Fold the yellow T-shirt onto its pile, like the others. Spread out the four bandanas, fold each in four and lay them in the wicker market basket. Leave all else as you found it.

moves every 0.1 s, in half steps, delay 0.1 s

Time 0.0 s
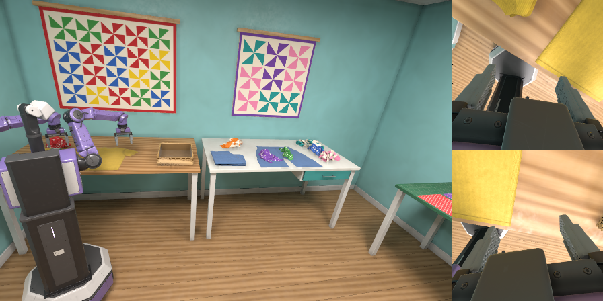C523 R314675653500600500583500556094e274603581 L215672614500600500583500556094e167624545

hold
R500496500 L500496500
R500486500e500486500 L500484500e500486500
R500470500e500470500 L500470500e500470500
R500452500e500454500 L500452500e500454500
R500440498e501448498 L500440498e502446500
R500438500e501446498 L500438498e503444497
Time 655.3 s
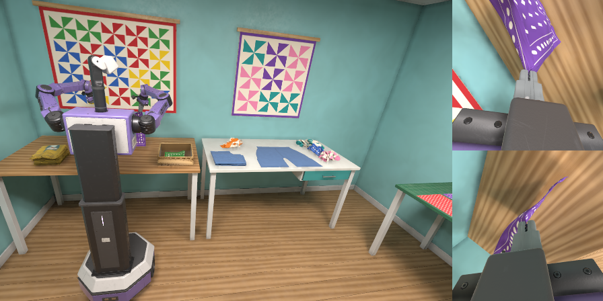C523 R323624723466591523575541449002e397580647 L246623708523591534449541425001e218577607

R502504514 L495506512
R501504512500500502500 L495504512502500500500
R503502512 L494504510
R503502512 L492504510
R503502512 L492504510
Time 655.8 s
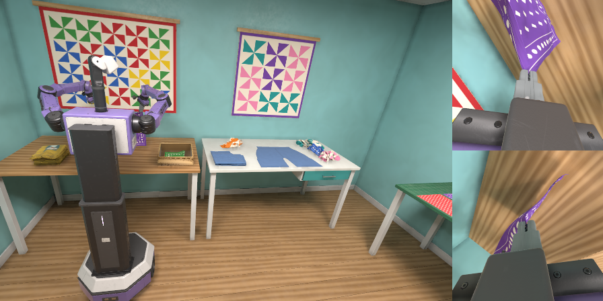C523 R324624725466591523575542449002e395581647 L245624710523591534449542425001e219578608

R501502512 L495504512
R501502512 L495504512
R502502514502500501500 L495504512
R501504512 L494504510
hold
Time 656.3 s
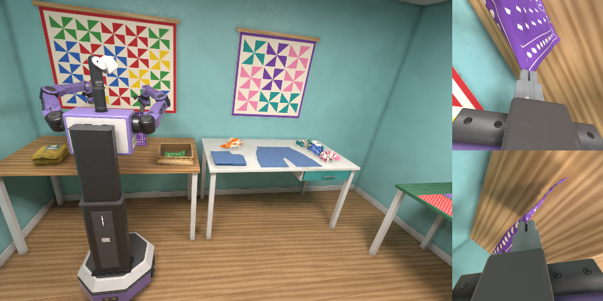C523 R324625728465591524575542449002e393582648 L243625713523591535449542425001e221580610

R500500502500500500500
hold
hold
hold
hold
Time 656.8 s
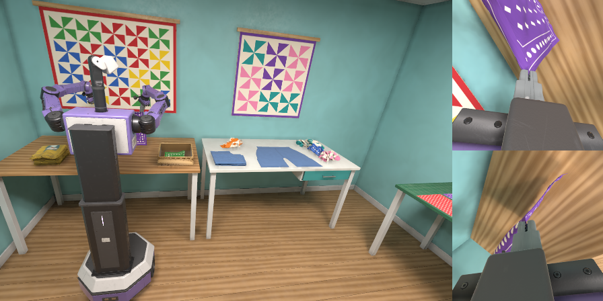C523 R324625729465591524575542449002e393583648 L243626713523591535449542425001e221580611

hold
hold
hold
hold
hold
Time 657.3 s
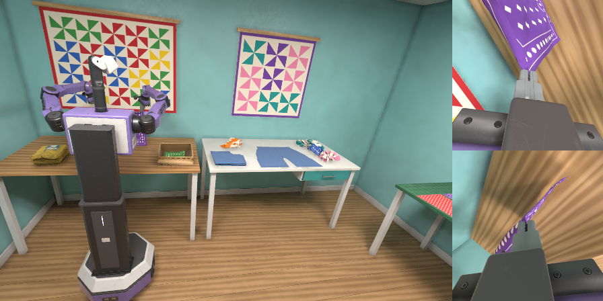C523 R324625729465591524575542449002e393583648 L243626713523591535449542425001e221580611

R502506500 L500506498
R502516500 L500514498
R501528498 L499526496501500498500
R502534493 L500532494
R505536478500500498500 L503536479
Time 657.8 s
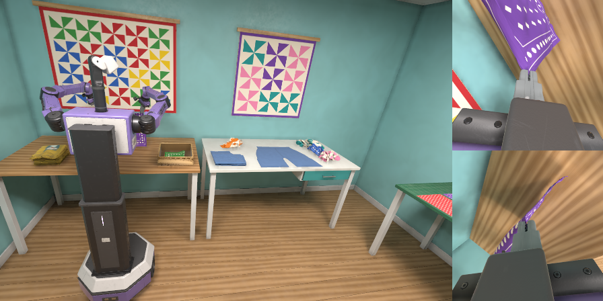C523 R324628729465591524575542449002e394584648 L243628713524591535449542425001e221581611

R507532463 L507532463498500500500
R510524450 L510524448
R512516441498498499500 L512516441
R511518439 L511516439499502502500
R512522441 L512524441
